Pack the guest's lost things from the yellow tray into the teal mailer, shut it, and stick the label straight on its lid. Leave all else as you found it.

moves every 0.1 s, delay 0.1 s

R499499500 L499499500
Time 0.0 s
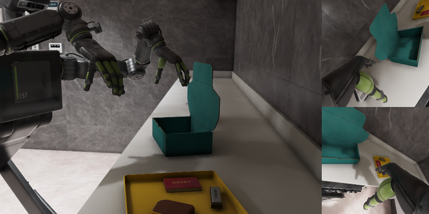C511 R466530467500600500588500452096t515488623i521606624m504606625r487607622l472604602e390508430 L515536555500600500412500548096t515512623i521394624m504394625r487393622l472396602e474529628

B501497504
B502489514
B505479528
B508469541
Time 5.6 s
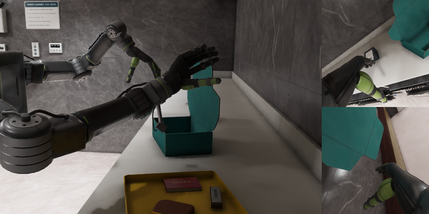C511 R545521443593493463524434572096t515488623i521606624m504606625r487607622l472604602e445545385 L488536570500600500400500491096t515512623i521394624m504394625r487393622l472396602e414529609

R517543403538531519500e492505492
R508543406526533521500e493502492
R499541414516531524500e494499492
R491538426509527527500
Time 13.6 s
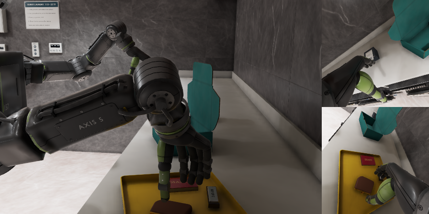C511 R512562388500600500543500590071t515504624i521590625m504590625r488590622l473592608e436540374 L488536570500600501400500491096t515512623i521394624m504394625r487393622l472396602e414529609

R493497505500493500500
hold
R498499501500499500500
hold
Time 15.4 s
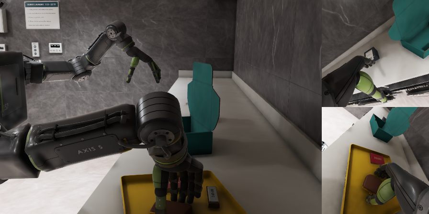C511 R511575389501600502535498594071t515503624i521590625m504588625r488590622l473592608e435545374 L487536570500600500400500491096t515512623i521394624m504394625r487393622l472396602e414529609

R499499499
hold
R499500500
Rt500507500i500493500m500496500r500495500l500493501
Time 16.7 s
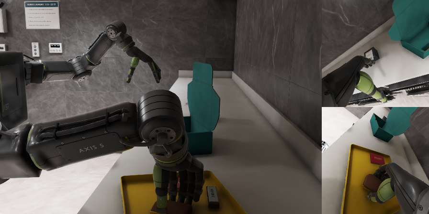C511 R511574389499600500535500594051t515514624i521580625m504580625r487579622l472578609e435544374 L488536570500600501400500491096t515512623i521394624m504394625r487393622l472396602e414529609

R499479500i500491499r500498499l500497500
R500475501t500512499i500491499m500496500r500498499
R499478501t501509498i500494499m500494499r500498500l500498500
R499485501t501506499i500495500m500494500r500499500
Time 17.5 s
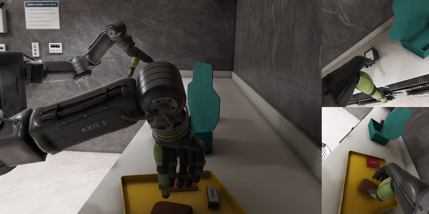C511 R511564389499600500535500594034t515524624i521571625m504573625r487573621l472574609e437540374 L488536570500600501400500491096t515512623i521394624m504394625r487393622l472396602e414529609

R499500500t500496500
R499502500t500494500i500505500m500505500r500505500l500505500
R499503501r500504500
R499503501t500494500i500506500m500505500r500506500l501506500
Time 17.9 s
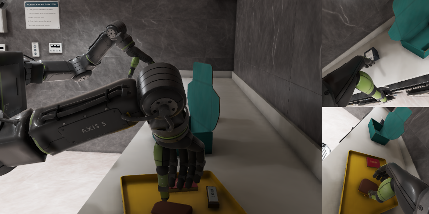C511 R511565389499600500535500594044t515518624i521576626m504576625r487577621l472579610e437540374 L488536570500600500400500491096t515512623i521394624m504394625r487393622l472396602e414529609

R498503500i500504500m500504500
R498503500t500494500i500506500m500506500r500506500l501505500
R499503500l500503500
R499503501500501499500t500494500i500506500m500506500r500506500l500505499
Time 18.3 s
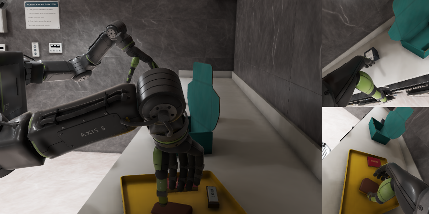C511 R511567389499600500535500594058t515511624i521583626m504583625r487584621l473586610e436541374 L488536570500600501400500491096t515512623i521394624m504394625r487393622l472396602e414529609

R499504501r500504500
R499505500t500495500i500504500m500505500r500504500l500504499
R499508500m500503500
R499511501i500502500
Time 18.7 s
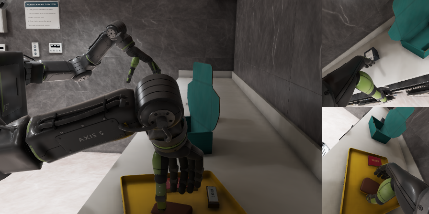C511 R511569389500600500536500593068t515506624i521588626m504589625r487589621l473591608e435543374 L488536570500600501400500491096t515512623i521394624m504394625r487393622l472396602e414529609

R499512501r500501500
R499510500
hold
hold
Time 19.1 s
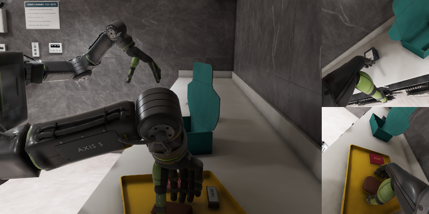C511 R511574389500600501536499593070t515504624i521589626m504589625r487590621l473591608e434545374 L488536570500600500400500491096t515512623i521394624m504394625r487393622l472396602e414529609

Rt500504500i500498500m500498500r500497500l500498501
Rt500513500i500489500m500488500r500488500l500485501
Rt500513500i500489500r500488500l500486501
Rt500512500i500489500m500488500r500488500l500491499
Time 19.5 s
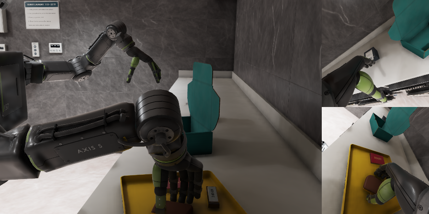C511 R511574389500600501536499593056t515511624i521583626m504583625r487582622l473581610e434545374 L488536570500600500400500491096t515512623i521394624m504394625r487393622l472396602e414529609

Rt500502500i500500499m500501500r501500500l500501499
Rt500508500i500499500m500501500r501500500
Rt500514498i500497499m500501499r500499500
Rt500515498i499494499m500498499r500498500
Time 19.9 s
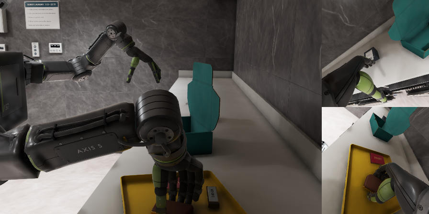C511 R511574389500600500536500593052t515514624i521581625m504581625r488580622l473579609e434545374 L488536570500600501400500491096t515512623i521394624m504394625r487393622l472396602e414529609

Rt500515498i499491499m500494499l500498500
R499499501i500490499l500497500
Rr500497499
hold
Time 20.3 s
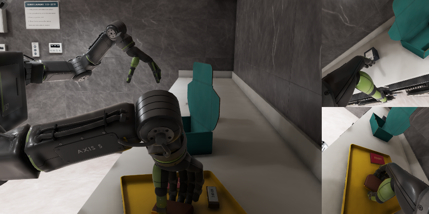C511 R511574389500600500536500593048t515516624i521579625m504579625r487579621l473576609e434545374 L488536570500600500400500491096t515512623i521394624m504394625r487393622l472396602e414529609

hold
R499495500
R499491500
R499486500
R499482500
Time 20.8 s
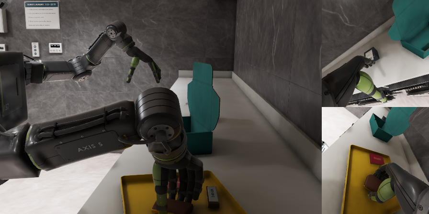C511 R511572389500600500536500593047t515516624i521578625m504579625r487579621l473576609e435544374 L488536570500600501400500491096t515512623i521394624m504394625r487393622l472396602e414529609

R500479501
R499480501
R499486501
R499493500
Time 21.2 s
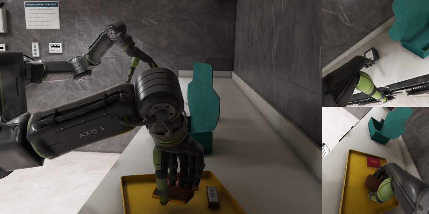C511 R511564389500600500536500593047t515516624i521578625m504579625r487579621l473576609e436541374 L488536570500600501400500491096t515512623i521394624m504394625r487393622l472396602e414529609

hold
hold
hold
R502496513499505500500
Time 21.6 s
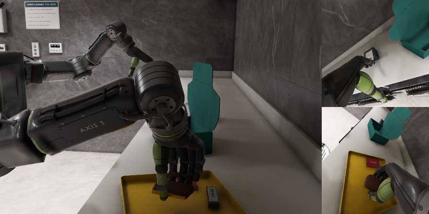C511 R511564389500600500536500593047t515516624i521578625m504579625r487579621l473576609e436540374 L488536570500600501400500491096t515512623i521394624m504394625r487393622l472396602e414529609

R504494527499511500500
R506492538500515500500
R508490543500518500500
R509489546500519499500
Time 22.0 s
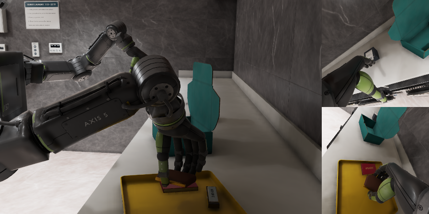C511 R514561404499600500555501584047t515516624i521578625m504579625r487579621l473576609e436543375 L488536570500600501400500491096t515512623i521394624m504394625r487393622l472396602e414529609

R508490547500520499500t499513498i500493500r500498500e507502507
R508490547500520500500e510499510
R508489547500520500500
R508489546500520499500
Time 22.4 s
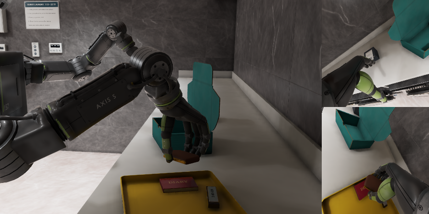C511 R518557427499600500579501561047t514517624i521578626m504579625r487579621l473576609e441544379 L488536570500600501400500491096t515512623i521394624m504394625r487393622l472396602e414529609

R508490546500519499500
R509489547500519500500
R508489548500519500500
R506490550499518499500
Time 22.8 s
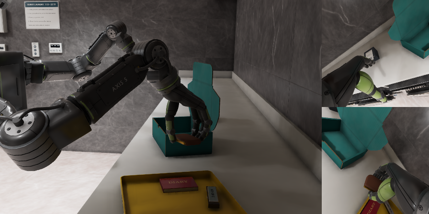C511 R522553447499600500593501537047t514517624i521578626m504579625r487579621l473576609e450542391 L488536570500600501400500491096t515512623i521394624m504394625r487393622l472396602e414529609

R504491552499516499500
R501493554500512500500
R498495554500508500500
R494497554500504499500
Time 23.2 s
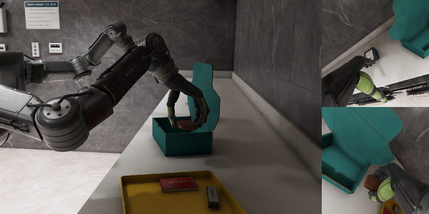C511 R522551471499600499598501521047t514517624i521578626m504579625r487579621l473576609e458539409 L488536570500600500400500491096t515512623i521394624m504394625r487393622l472396602e414529609

R492498553
R491498553e508492539
R491499553e506490540
R492499553t501512498
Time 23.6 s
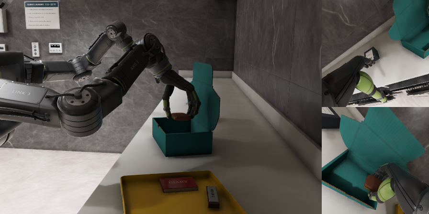C511 R519551492499600499598501521047t514517624i521578626m504579625r487579621l473576609e461536427 L488536570500600500400500491096t515512623i521394624m504394625r487393622l472396602e414529609

R492503551
R493515542
R495528531
R497536516
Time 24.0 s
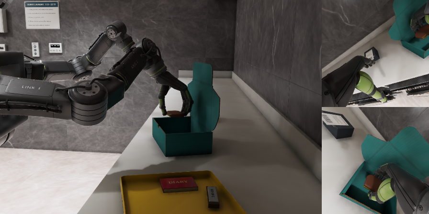C511 R516557511499600499598501521047t515517624i521578626m504579625r487579621l473576609e461537442 L488536571500600500400500491096t515512623i521394624m504394625r487393622l472396602e414529609

R499537504
R500532499
R499524498
R499516499
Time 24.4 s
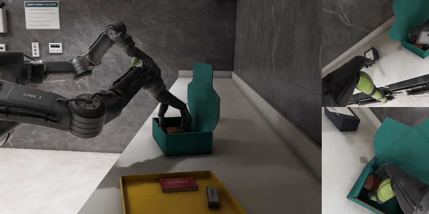C511 R516572512499600500598501521047t515517624i521578626m504579625r487579621l473576609e459545441 L488536570500600500400500491096t515512623i521394624m504394625r487393622l472396602e414529609

R499509499t501509499i499495499m500497500
R499503499t500503500i500498500m500499500r500499500
Rt500499500i500501500m500501500r500501500l500501500
R499499499t500497500i500503500m500503500r500504500l500504500
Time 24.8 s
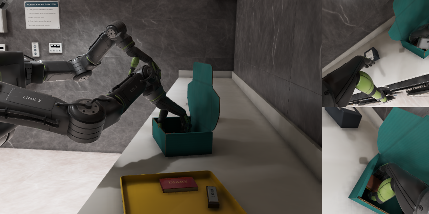C511 R516574513499600500598501521050t515515624i521579626m504580625r487579621l473577609e459547441 L488536570500600500400500491096t515512623i521394624m504394625r487393622l472396602e414529609

Rt500496500i500505500m500505500r500506500l500506500
Rt500492500i500508500m500507500r500506500l501509501
Rt500494500i500507500m500504500l501506501
Rt500497500i500505499l500503500
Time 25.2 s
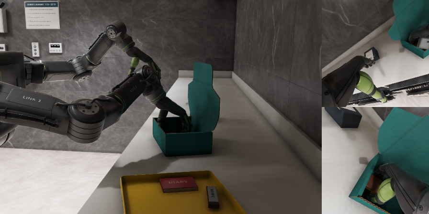C511 R516575513499600500598501521063t515508624i521587626m504586625r487585621l473586610e459547441 L488536570500600500400500491096t515512623i521394624m504394625r487393622l472396602e414529609

Rl499502499
Ri500499500
Ri500498500
hold
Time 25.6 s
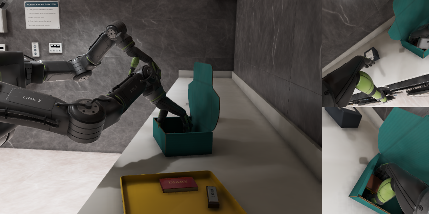C511 R516575513499600500598501521064t515508624i521587625m504586625r487586621l472588609e459547441 L488536570500600500400500491096t515512623i521394624m504394625r487393622l472396602e414529609

Ri500499500
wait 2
R499499498
hold
R500499498
hold
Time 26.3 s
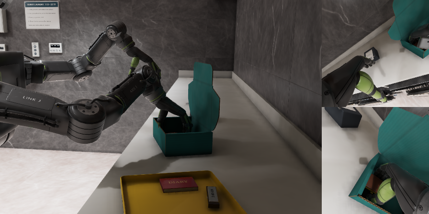C511 R516575512499600500598501521063t515508624i521586625m504586625r487586621l472588609e459547441 L488536570500600500400500491096t515512623i521394624m504394625r487393622l472396602e414529609

hold
hold
R499476498e504485501
R499454496t500499500i500501500m500502500r500502500l501499501e506474502
R501448487e506472495
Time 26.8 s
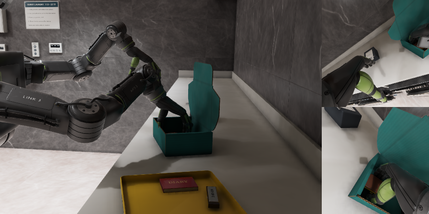C511 R516565512499600500598501521064t515507624i521586625m504586625r487586621l472589609e460541441 L488536570500600500400500491096t515512623i521394624m504394625r487393622l472396602e414529609

R502457474t500496500i500503500m500504500r500504500l500502500
R505473459500501500500l500504499
R506488449t500495500i500505500m500504500r500505500l500506498
R507497444
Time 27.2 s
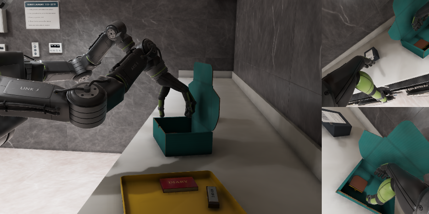C511 R518553496500600500598500520072t515503624i521590625m504590625r487591621l473592608e461537429 L488536570500600500400500491096t515512623i521394624m504394625r487393622l472396602e414529609

R507499444t500495500i500505500m500505500r500505500l500504498
R506500445500502501500
R504500447500505501500t500497500i500503500m500503500r500503500l499503499
R502501452501510501500e492502470
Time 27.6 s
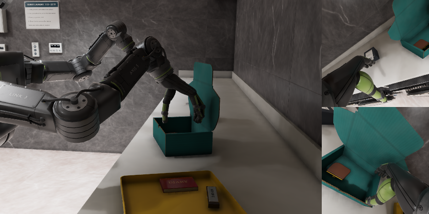C511 R521553475499600500598501518081t515499624i521595625m504595625r487596621l473593608e459540412 L488536570500600500400500491096t515512623i521394624m504394625r487393622l472396602e414529609

R500501460501516501500t500499500m500501500l499504498e493500477
R498501468500519501500
R497502475500519501500
R497502479500519500500
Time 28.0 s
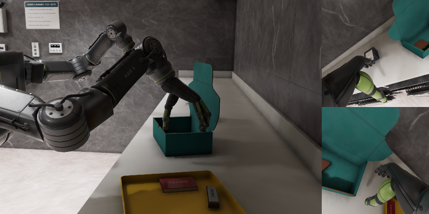C511 R521554458498600502600502491084t515497624i521596625m504596625r487597621l473594607e456540405 L488536570500600500400500491096t515512623i521394624m504394625r487393622l472396602e414529609

R497502481500519501500t500499500i500501500m500501500r500501500
R496501483500519501500
R496501484501520501500
R496502485501520501500
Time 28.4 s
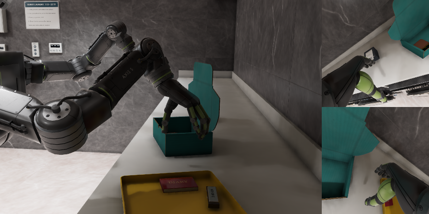C511 R520555450497600504593504463085t515496624i521597625m504597625r487597621l473594607e456541404 L488536570500600500400500491096t515512623i521394624m504394625r487393622l472396602e414529609

R496502486500519501500e500495498
R496501486500519501500e500487494
R496501485500519501500e500484493
R495501486500519501500e500486495
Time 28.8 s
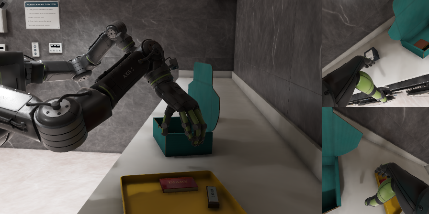C511 R519556445497600505580506441086t515496624i521597625m504597625r487597621l473594607e456537403 L488536570500600500400500491096t515512623i521394624m504394625r487393622l472396602e414529609

R495501486500519501500e500486496
R496501486501519500500e500482495
R496501486501519500500e499480494
R496501486501519501500e500479497
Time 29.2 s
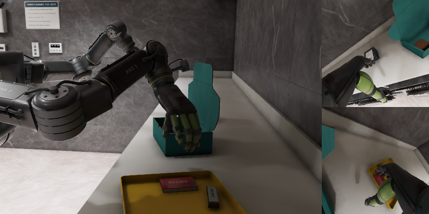C511 R517558439497600507557508418086t515496624i521597625m504597625r487597621l473594607e456530400 L488536570500600500400500491096t515512623i521394624m504394625r487393622l472396602e414529609

R496501486500519501500e500479499 Le500498500
R496501486500520501500e499480500
R495502486501519501500e499483499
R495501487501518501500e498484499
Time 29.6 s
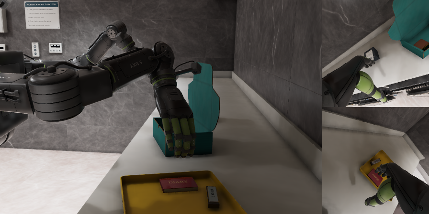C511 R516559434498600509531509405086t515496624i521597625m504597625r487597621l473594607e456521400 L488536570500600500400500491096t515512623i521394624m504394625r487393622l472396602e414529609

R496500489500516500500e500486502
R497501493500510500500e500491502
R499499496500505500500e500493502
R499499498
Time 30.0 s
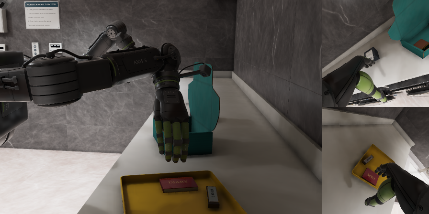C511 R515560430499600510514510402086t515496624i521597625m504597625r487597621l473594607e455517400 L488536570500600500400500491096t515512623i521394624m504394625r487393622l472396602e414529609

hold
hold
hold
hold
R498516500501499500500e499502497
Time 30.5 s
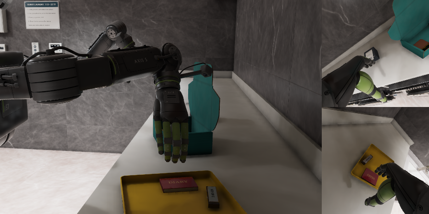C511 R515560431499600510514510402086t515496624i521597625m504597625r487597621l473594607e455516400 L488536570500600500400500491096t515512623i521394624m504394625r487393622l472396602e414529609

R498531501501498500500e499502497
R498531500e499502498
R499521499500499500500e500503500
R500510496e499503498
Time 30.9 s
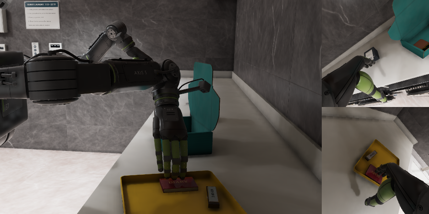C511 R515572431498599510516510402086t515496624i521597625m504597625r487597621l473594607e455517399 L488536570500600500400500491096t515512623i521394624m504394625r487393622l472396602e414529609

R500503492e498501496
R501502488m501502501
R502502484
R502502482m500505501
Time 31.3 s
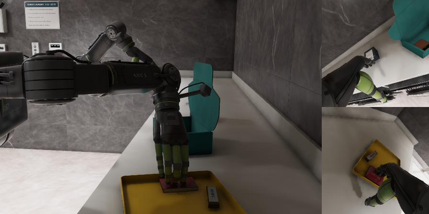C511 R516572426499600510517510402083t515496624i521597625m504593625r487597621l473594607e454517397 L488536571500600500400500491096t515512623i521394624m504394625r487393622l472396602e414529609

R501502483m500506501
R501502486m500508501
R501500488m500508501
R501490489500500500500m500502500
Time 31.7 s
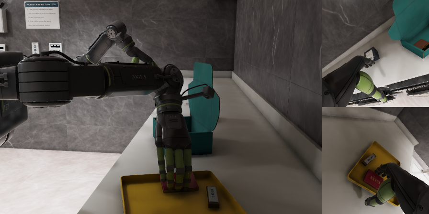C511 R516572421498599510516510402087t515496624i521597625m504600626r487597621l473594607e453518394 L488536570500600500400500491096t515512623i521394624m504394625r487393622l472396602e414529609

R501480488498500500500m500498499
R502481480495500499500
R503487473493500499500m500498500
R502494478494500499500
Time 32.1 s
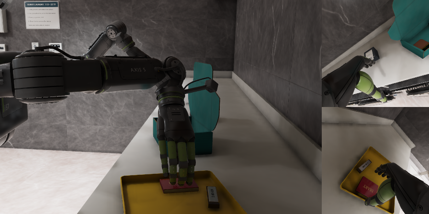C511 R518566413499600503517504401086t515496624i521597625m504598625r487597621l473594607e451515392 L488536570500600500400500491096t515512623i521394624m504394625r487393622l472396602e414529609

R501497489497500499500
hold
hold
R499499500
hold
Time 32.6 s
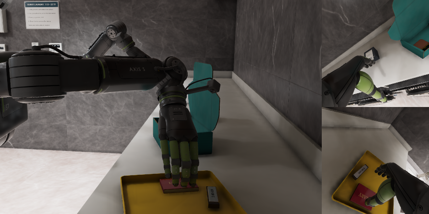C511 R518565410500600501517501401086t515496624i521597625m504597625r487597621l473594607e451515391 L488536570500600500400500491096t515512623i521394624m504394625r487393622l472396602e414529609

Rt500501500i500499500r500498500l499502499
R498502503499500500500t501506501i500496501m500499500
R497506507t500505500i500496500m500496500r500496500l499500500
R496508509t500504500m500499500e502500504
R496509509i500498500m500497500r500497500
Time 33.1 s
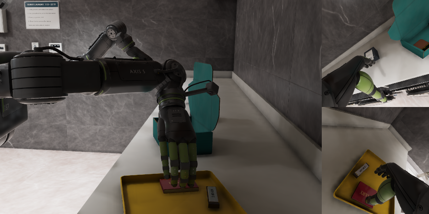C511 R517568413500600500517500401077t515502625i521593625m504595625r487593621l472592608e451515392 L488536570500600500400500491096t515512623i521394624m504394625r487393622l472396602e414529609

R497510507t500503500i500498500l500502499
R497511503500499500500t500499500i500499500
R498510501t500499500
R499508499i500501500
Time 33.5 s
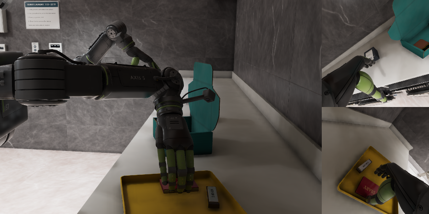C511 R517573414500600500517500402075t515502625i521591625m504593625r487592621l473590609e452517393 L488536570500600500400500491096t515512623i521394624m504394625r487393622l472396602e414529609

R500504495
R500502491
R501502488
R501501488
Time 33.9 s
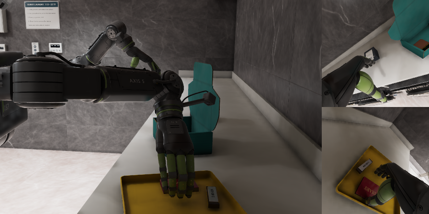C511 R517573412500600500518500402078t514499624i521592625m504592625r487592621l473590609e451518391 L488536571500600500400500491096t515512623i521394624m504394625r487393622l472396602e414529609

R501501488t501504500
R500500489
R499497494t501505501
R499494500
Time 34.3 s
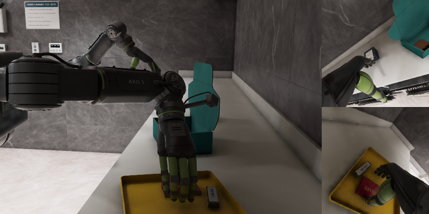C511 R518573408500600500517500402076t515501624i521592625m504592625r487592621l473590609e450518390 L488536570500600500400500491096t515512623i521394624m504394625r487393622l472396602e414529609

R499493503
Rt500499500
hold
hold
